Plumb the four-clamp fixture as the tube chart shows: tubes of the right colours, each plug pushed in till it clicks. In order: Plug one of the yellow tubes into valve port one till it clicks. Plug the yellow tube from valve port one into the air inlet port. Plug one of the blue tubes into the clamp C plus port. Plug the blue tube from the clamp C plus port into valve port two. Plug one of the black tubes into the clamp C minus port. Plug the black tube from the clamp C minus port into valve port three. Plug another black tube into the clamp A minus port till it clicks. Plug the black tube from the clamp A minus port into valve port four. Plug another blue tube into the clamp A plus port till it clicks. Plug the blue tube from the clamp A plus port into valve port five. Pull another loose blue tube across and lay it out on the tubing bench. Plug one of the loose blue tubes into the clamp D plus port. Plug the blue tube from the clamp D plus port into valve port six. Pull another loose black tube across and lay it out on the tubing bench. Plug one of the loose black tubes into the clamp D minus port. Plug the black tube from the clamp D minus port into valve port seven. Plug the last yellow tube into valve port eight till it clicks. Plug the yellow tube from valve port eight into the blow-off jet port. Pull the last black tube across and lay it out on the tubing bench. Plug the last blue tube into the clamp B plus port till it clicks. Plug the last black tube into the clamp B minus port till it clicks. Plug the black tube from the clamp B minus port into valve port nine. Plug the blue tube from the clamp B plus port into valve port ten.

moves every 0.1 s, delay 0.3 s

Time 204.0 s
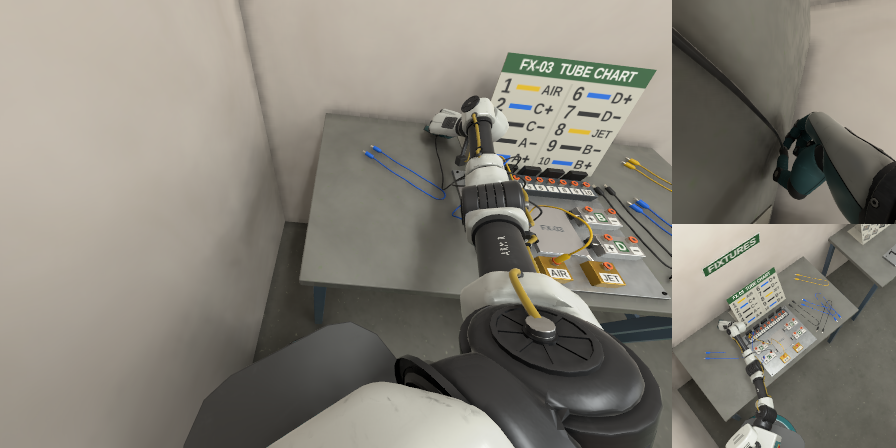C557 R601612428533567566410500544001t518535605i522558608m506544570r490540562l479540555e579575312 E473548

hold
Rt501506497m500500497r500501498l500501498
hold
hold
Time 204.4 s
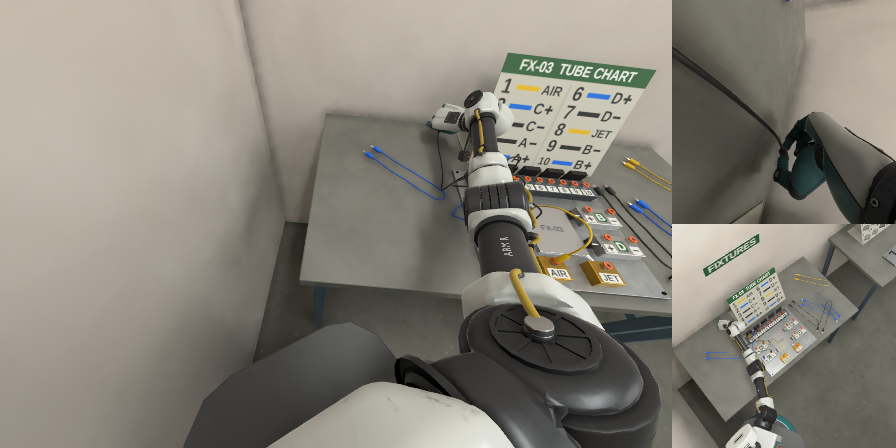C557 R601609428533567566410500544002t517534606i518558609m506544566r490540559l479540553e580574312 E473548

Rm500501498r499501499l500501499
R498497496
hold
Rr500501499
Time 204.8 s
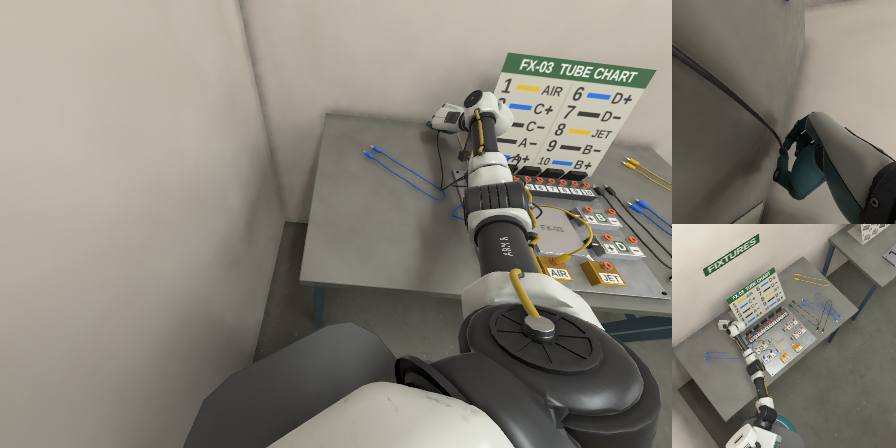C557 R601609428533567567410500544002t518534606i518558609m506544563r490541557l478541551e580574312 E473548

hold
hold
R498486497
R498474496
R498459495
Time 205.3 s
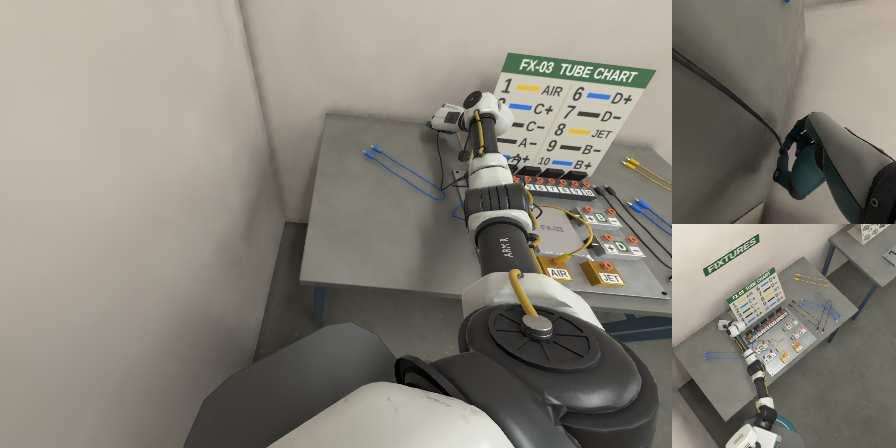C557 R601609428533567566410500544002t518534606i518558609m506545562r490542556l478542551e580575311 E473548

R497449493
R497442491500504500500
R495442489500508500500
R493449487500513500500
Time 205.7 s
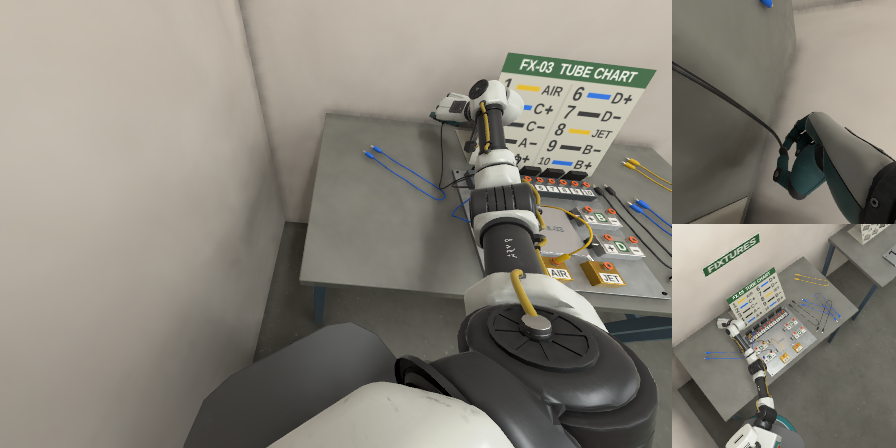C557 R600598427533567567410500544002t518534606i518558609m506545562r490542556l478542551e582574311 E473548

R491459484500517500500
R490474480500521500500i502492494
R489486478500523500500t500508496i502490493
R488494477501523500500t501510496i503489493r500501500
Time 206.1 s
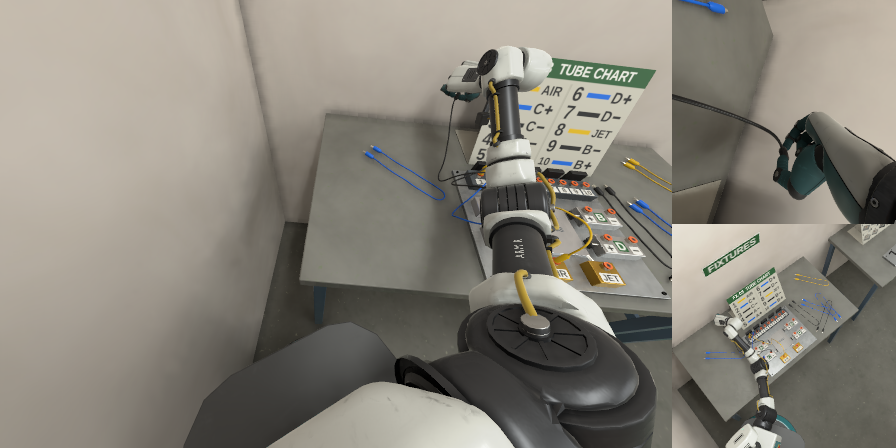C557 R598575422544567560419500559002t518534606i518558609m506545562r490542556l478542551e586572309 E473548

R489497478501522500500t501511495i503488492
R490499481500519500500t501513494i502486491
R493499486500515500500t502514493i498486490
R495498492
